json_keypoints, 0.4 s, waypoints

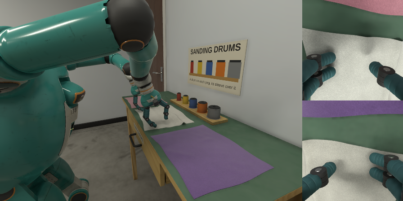R 499 -119 892, 34 -1 -94, -94 0 -34, 46, tips 0 -32 145, 12 31 147, -12 32 146. L 504 105 894, 35 0 -94, 94 1 35, 47, tips 0 32 145, 12 -32 147, -12 -32 147. Base. Camera 276 -668 1160, 31 91 -28, 94 -33 -5
{"right": {"points": [458.9, -117.9, 1005.1, 530.3, -118.7, 903.2, 467.8, -118.9, 881.0], "thumb": [0.0, -32.0, 145.1], "index": [11.5, 31.3, 146.5], "middle": [-11.5, 31.6, 146.4]}, "left": {"points": [462.7, 104.3, 1006.1, 535.7, 104.9, 905.1, 473.2, 104.4, 882.0], "thumb": [0.0, 32.0, 144.9], "index": [11.5, -31.6, 146.8], "middle": [-11.5, -31.8, 146.8]}, "base": [0.0, 0.0, 0.000]}

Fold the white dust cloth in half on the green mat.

{"right": {"points": [491.1, -116.0, 1015.8, 550.5, -117.0, 906.4, 486.0, -117.2, 891.4], "thumb": [0.0, -32.4, 144.9], "index": [11.5, 31.0, 146.4], "middle": [-11.5, 31.6, 146.3]}, "left": {"points": [500.1, 104.2, 1016.1, 559.8, 104.7, 906.9, 496.2, 104.1, 891.8], "thumb": [0.0, 32.6, 144.7], "index": [11.5, -31.2, 146.3], "middle": [-11.5, -31.2, 147.3]}, "base": [0.3, 0.0, 0.000]}
